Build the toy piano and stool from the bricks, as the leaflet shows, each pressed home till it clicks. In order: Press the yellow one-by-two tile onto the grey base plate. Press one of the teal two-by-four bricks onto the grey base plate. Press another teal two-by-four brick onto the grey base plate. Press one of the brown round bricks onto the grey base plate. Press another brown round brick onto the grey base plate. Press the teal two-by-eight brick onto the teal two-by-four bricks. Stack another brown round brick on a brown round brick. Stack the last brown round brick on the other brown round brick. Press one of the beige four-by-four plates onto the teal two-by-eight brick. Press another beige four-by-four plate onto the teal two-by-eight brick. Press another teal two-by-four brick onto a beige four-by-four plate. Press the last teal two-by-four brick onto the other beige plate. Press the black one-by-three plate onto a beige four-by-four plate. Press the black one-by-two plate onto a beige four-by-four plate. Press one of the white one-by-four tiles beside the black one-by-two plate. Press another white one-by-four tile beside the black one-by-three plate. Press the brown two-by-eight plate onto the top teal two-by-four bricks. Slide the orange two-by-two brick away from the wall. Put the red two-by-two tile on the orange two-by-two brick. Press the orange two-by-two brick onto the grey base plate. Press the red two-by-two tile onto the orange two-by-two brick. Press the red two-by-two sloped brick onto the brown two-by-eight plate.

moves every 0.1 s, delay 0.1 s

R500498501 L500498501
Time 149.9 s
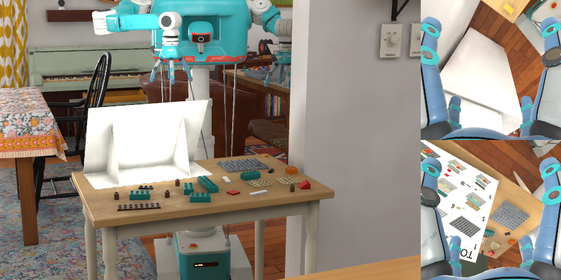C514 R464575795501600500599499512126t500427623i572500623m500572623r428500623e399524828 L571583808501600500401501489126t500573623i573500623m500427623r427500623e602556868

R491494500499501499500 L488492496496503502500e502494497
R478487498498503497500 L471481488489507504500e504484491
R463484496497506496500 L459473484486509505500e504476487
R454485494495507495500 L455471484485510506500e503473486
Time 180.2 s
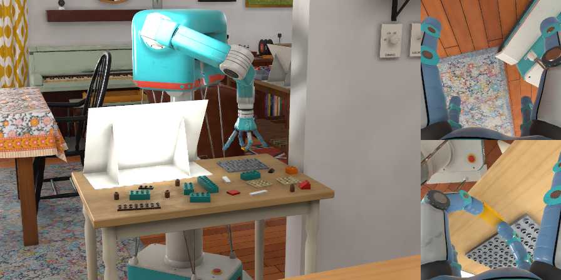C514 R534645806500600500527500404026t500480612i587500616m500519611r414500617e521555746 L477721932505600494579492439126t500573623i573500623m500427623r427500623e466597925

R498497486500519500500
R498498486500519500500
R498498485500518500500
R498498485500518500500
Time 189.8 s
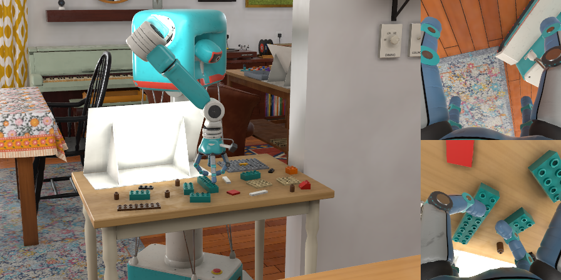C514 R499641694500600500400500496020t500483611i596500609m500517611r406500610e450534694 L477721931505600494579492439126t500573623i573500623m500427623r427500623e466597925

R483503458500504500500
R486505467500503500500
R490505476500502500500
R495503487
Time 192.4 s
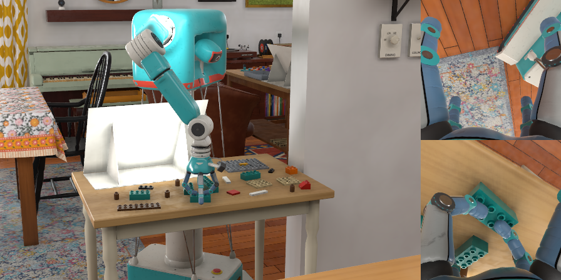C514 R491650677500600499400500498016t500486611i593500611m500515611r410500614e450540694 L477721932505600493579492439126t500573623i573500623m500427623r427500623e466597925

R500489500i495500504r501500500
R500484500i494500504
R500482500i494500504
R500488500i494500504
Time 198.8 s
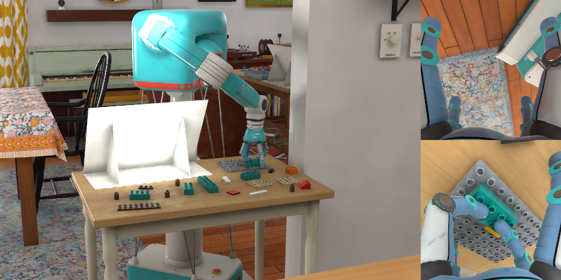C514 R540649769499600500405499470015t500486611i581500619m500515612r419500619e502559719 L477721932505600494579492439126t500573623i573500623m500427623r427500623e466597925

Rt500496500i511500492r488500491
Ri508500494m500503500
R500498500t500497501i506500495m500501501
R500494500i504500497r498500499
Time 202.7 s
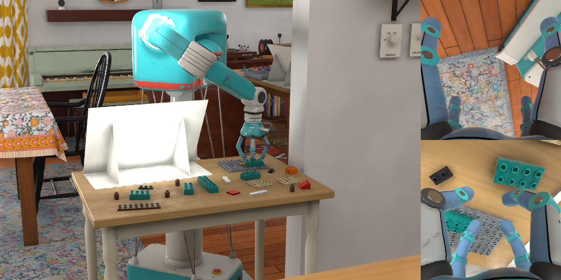C514 R536638746500600500400500508048t500465622i527500621m500527622r473500621e488549705 L477721932505600494579492439126t500573623i573500623m500427623r427500623e466597925

R498500487500507500500
R498500486500506500500i509500502
R498500487500506500500
R498500489500506500500
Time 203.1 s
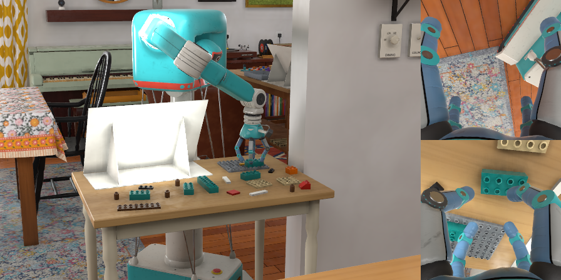C514 R536638740500600500402500517054t500466623i534500623m500534623r466500623e485549704 L477721932505600494579492439126t500573623i573500623m500427623r427500623e466597925

R498501491500505500500
R498502492500504500500
R499502493500503500500
R499502494500503500500
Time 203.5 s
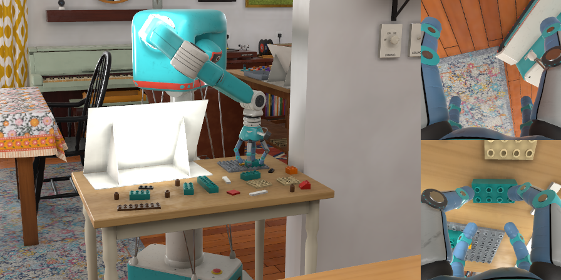C514 R535639736500600500403500524055t500466623i534500623m500535623r465500623e482549702 L477721932505600494579492439126t500573623i573500623m500427623r427500623e466597925

hold
R500500499
hold
hold
R499510500500499500500
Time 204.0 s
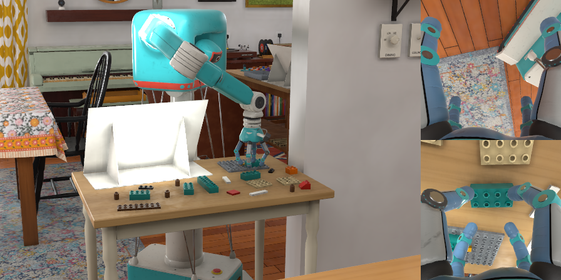C514 R535640735500600500404500526055t500466623i534500623m500535623r465500623e482549702 L477721932505600494579492439126t500573623i573500623m500427623r427500623e466597925

R499520499499498500500
R500519499
R501511500
R500506501
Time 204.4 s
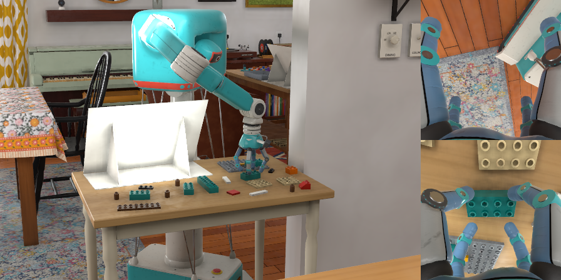C514 R535647734500600500403500525055t500466623i534500623m500535623r465500623e483553704 L477721932505600494579492439126t500573623i573500623m500427623r427500623e466597925

R499503500
hold
hold
Rt500505500i496500500m500496500r504500500
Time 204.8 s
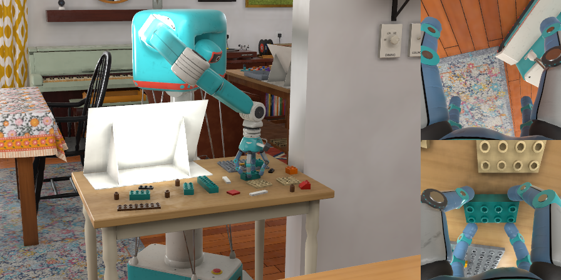C514 R535649735500600500403500525055t500466623i534500623m500535623r465500623e483554704 L477721932505600494579492439126t500573623i573500623m500427623r427500623e466597925

Ri495500500m500495500
Rt500505500i495500500m500495500r505500500
Rt500505500i495500500m500495500r505500500
Rt500501500i495500500m500495500r502500500
R500499500t500505498i493500498m500493498r506500498
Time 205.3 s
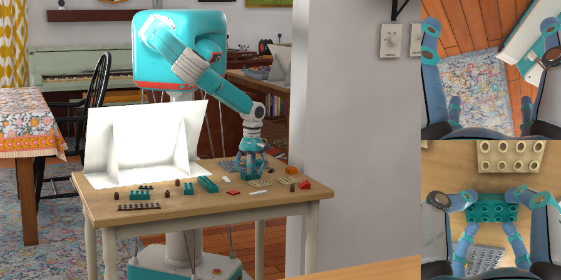C514 R535649735500600500403500525046t500471624i529500624m500530624r469500623e483554704 L477721932505600494579492439126t500573623i573500623m500427623r427500623e466597925

Rt500515494i479500491m500479491r521500492
Rt500524488i468500482m500467482r533500483
Rt500524488i467500482m500466481r533500482
R500498500t500520489i469500482m500468482r531500483
R500496500t500521489i468500481m500467481r532500482
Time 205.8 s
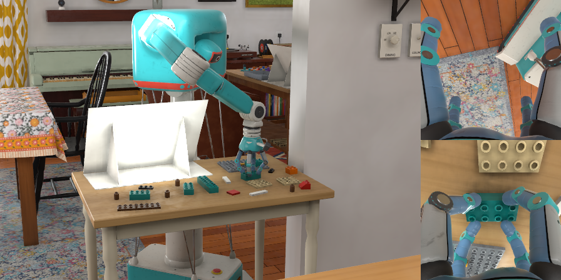C514 R535648735500600500403500525038t500476622i527500622m500527623r472500622e483554704 L477721932505600494579492439126t500573623i573500623m500427623r427500623e466597925

R500492500i467500480m500466480r533500481
R500489500
R500484500
R499482500
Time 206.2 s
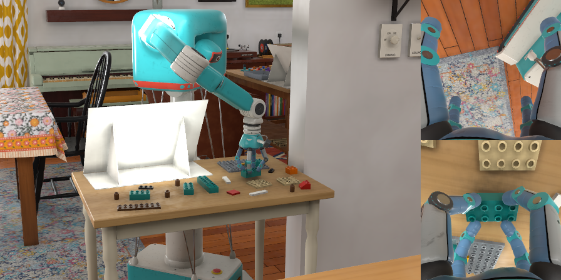C514 R535645735500600500403500525038t500476622i527500622m500527623r472500622e483553704 L477721932505600494579492439126t500573623i573500623m500427623r427500623e466597925

R500488500
R500495500
hold
hold
R495495512500503500500
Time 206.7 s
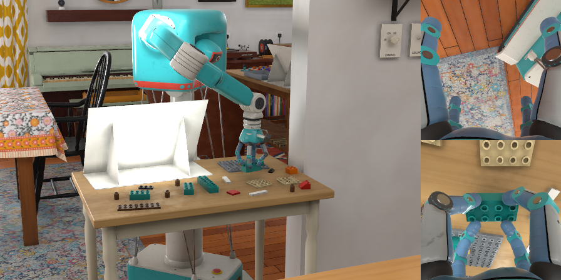C514 R535641735500600500403500525038t500476622i527500622m500527623r472500622e482550702 L477721932505600494579492439126t500573623i573500623m500427623r427500623e466597925

R490491525500506500500
R487491536500508500500e506501503
R485493541500509500500
R485496542500509500500
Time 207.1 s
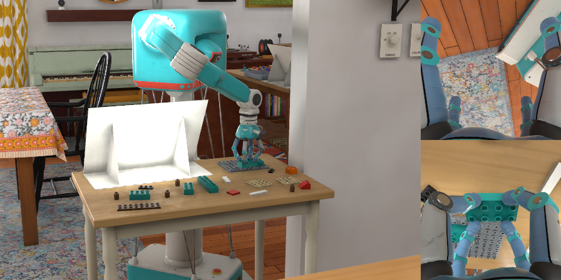C514 R531639744500600500405500532038t500476622i527500622m500527623r472500622e483550703 L477721932505600494579492439126t500573623i573500623m500427623r427500623e466597925

R485499540500509500500
R488505531500507500500
R492510521500505500500
R496513510
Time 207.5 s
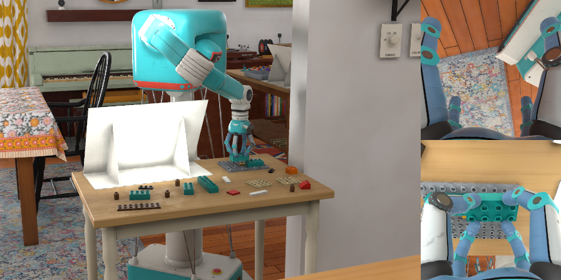C514 R526639760500600499410500543038t500476622i527500622m500527623r472500622e487556707 L477721932505600494579492439126t500573623i573500623m500427623r427500623e466597925

R499513503
R500508500
hold
R500499500
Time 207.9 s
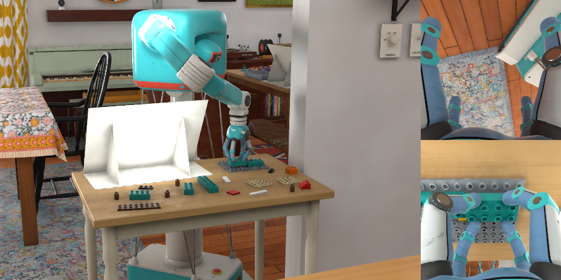C514 R525644763500600499411500545038t500476622i527500622m500527623r472500622e487560709 L477721932505600494579492439126t500573623i573500623m500427623r427500623e466597925

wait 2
R501501502500501500500
R502503503
R501504503
R500503501499500500500
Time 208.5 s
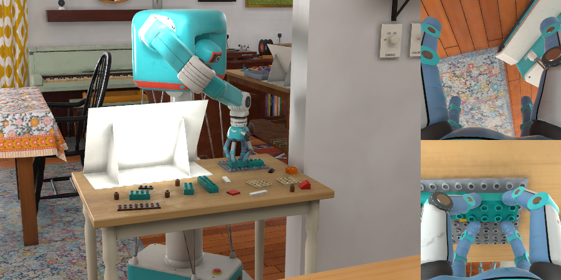C514 R525645763500600499411500546038t500476622i527500622m500527623r472500622e488561710 L477721932505600494579492439126t500573623i573500623m500427623r427500623e466597925

hold
R500500500
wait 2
R500503500
R500506500
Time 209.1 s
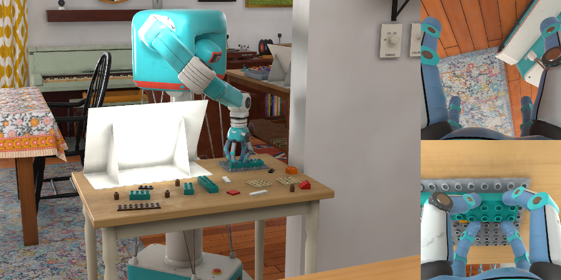C514 R525646764500600499411500546038t500476622i527500622m500527622r472500622e488562710 L477721932505600494579492439126t500573623i573500623m500427623r427500623e466597925

R500509500
R500511500
R500510500
R500509500
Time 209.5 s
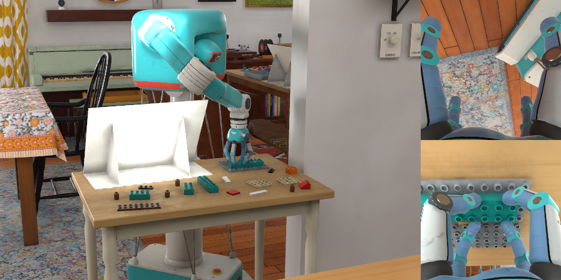C514 R525647764500600499411501546038t500476621i527500622m500527622r472500622e488563711 L477721932505600493579492439126t500573623i573500623m500427623r427500623e466597925

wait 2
R500511500
hold
R500506500
R500500500i467500481m500467481r532500482
R500499500t500515493i475500487m500474487r525500488
Rt500502499i491500497m500491497r509500497
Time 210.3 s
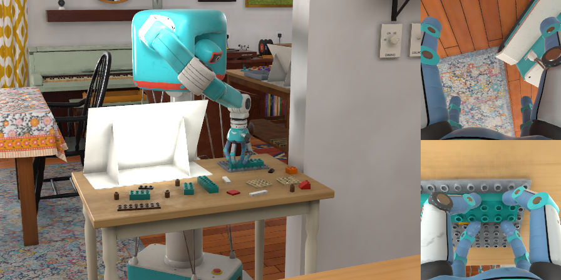C514 R525647764500600499411500546038t500476621i527500622m500527622r472500622e488563710 L477721932505600494579492439126t500573623i573500623m500427623r427500623e466597925

Rt500493502i504500501m500504501r496500501
Rt500491502i506500501m500506501r494500501
Rt500491502i507500501m500507501r493500501
Rt500493501i506500500m500506500
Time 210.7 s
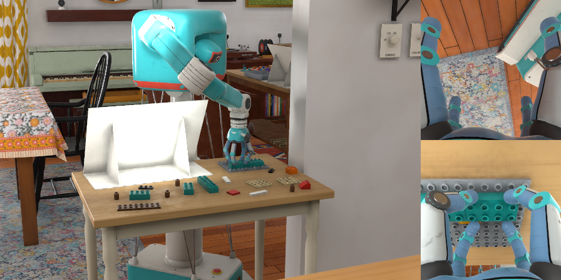C514 R525647764500600499411500546048t500469623i530500623m500530623r469500623e488563710 L477721932505600494579492439126t500573623i573500623m500427623r427500623e466597925

Rt500498500i503500500m500502500r498500500
R500498500t500501500i500500499r501500500
R500493500i499500500m500499500r501500500
R500487500e503490497
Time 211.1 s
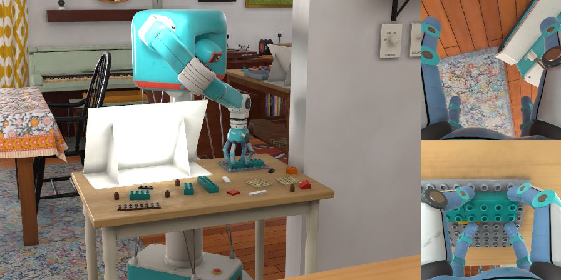C514 R525647764500600499411500546054t500466623i533500623m500534623r467500623e488563711 L477721932505600494579492439126t500573623i573500623m500427623r427500623e466597925

R500481500m500499500
R500479500
R500485500
R500494500
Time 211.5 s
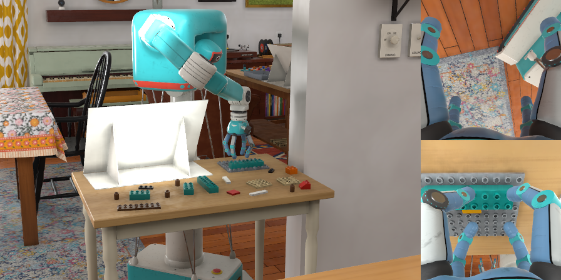C514 R525639764500600499411501546053t500467623i533500623m500533623r467500623e489558709 L477721932505600494579492439126t500573623i573500623m500427623r427500623e466597925

hold
hold
hold
R499495483500498500500t500505500i496500500m500496500r504500500
R499491465500495500500t500513500i488500500m500488500r512500500
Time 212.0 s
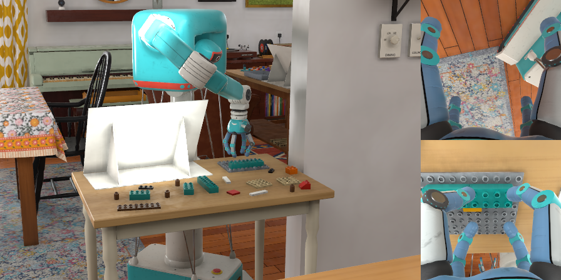C514 R525639764500600499411500546052t500467623i533500623m500533623r467500623e489557709 L477721932505600494579492439126t500573623i573500623m500427623r427500623e466597925

R496492452501493500500t500513500i488500500m500488500
R492495447501491500500t500506500i489500500m500489500r511500500
R486496447500490500500t500504500i494500500m500494500r505500500
R480497448500490500500t500503499i497500499m500497499r502500499e466475484
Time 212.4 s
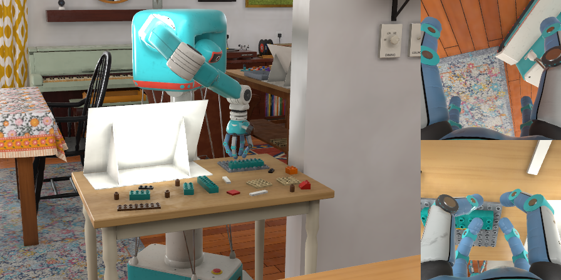C514 R523636745500600499407500537030t500479624i522500623m500522623r478500623e478549701 L477721932505600494579492439126t500573623i573500623m500427623r427500623e466597925

R473499451501490500500t500508497i492500496m500492496r507500496
R467499456501489500500t500501500i499500500m500499500r502500500
R459500464500489500500
R453501471500489500500r498500502
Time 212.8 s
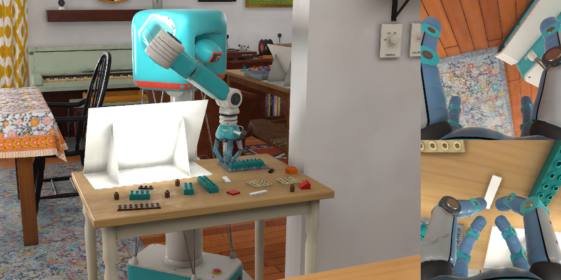C514 R512636724500600500403500522018t500484622i516500621m500516621r483500621e462539695 L477721932505600494579492439126t500573623i573500623m500427623r427500623e466597925

R448502478500489500500
R447502484500490500500
R448504491500491500500
R451505496500493500500
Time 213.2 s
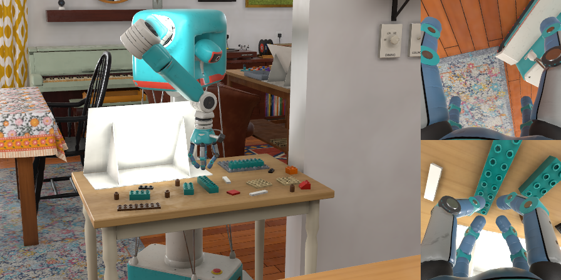C514 R491637714500600500400500507023t500482623i518500623m500518623r481500623e444531694 L477721932505600494579492439126t500573623i573500623m500427623r427500623e466597925

R460506499501495501500
R472506501501496501500
R486504500
R495501500
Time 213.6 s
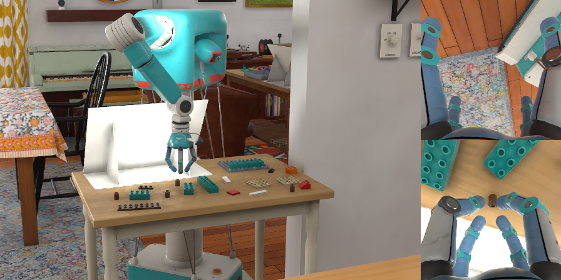C514 R474640713500600501400500498023t500482623i518500623m500518623r481500623e434528696 L477721932505600494579492439126t500573623i573500623m500427623r427500623e466597925

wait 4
R501499500
hold
hold
hold
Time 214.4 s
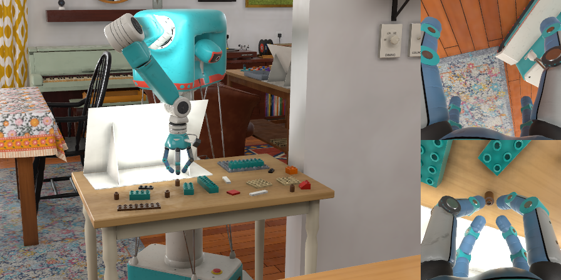C514 R472640713500600501400500497023t500482623i518500623m500518623r481500623e434528696 L477721932505600494579492439126t500573623i573500623m500427623r427500623e466597925

R500509502e507507498
R500518505e511515498
R501516504499499499500
R500509501
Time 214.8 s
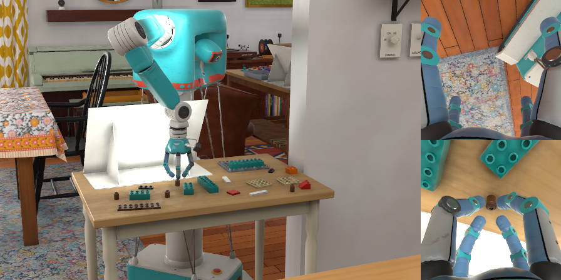C514 R473646715500600501400500497023t500482623i518500623m500518623r481500623e436531695 L477721932505600494579492439126t500573623i573500623m500427623r427500623e466597925

R499506500500500500500
R499506500
R500504500
R501502500
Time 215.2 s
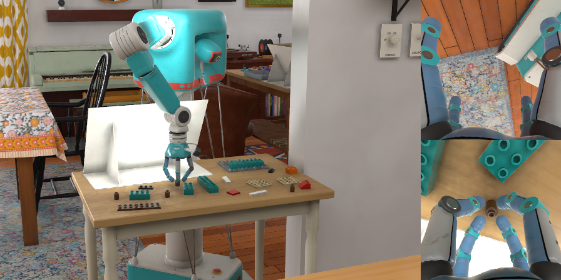C514 R472649715500600500400500497023t500482623i518500623m500518623r481500623e437534695 L477721932505600494579492439126t500573623i573500623m500427623r427500623e466597925

R500501500
hold
hold
Rt500505500i496500500m500496500r504500500
Rt500506500i495500500m500495500r505500500
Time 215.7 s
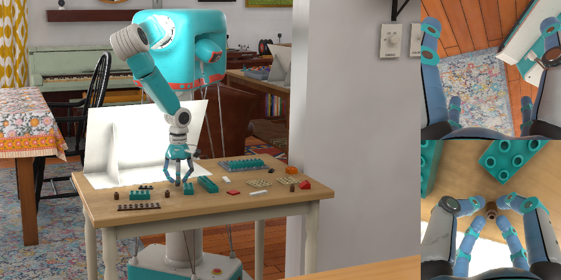C514 R472649715500600500400500497023t500482623i518500623m500518623r481500623e438535695 L477721932505600494579492439126t500573623i573500623m500427623r427500623e466597925

Rt500506500i495500500m500495500
Rt500506500i495500500m500495500r505500500
Rt500506500i495500500m500494500r505500500
Rt500500499i494500500m500499500r501500500
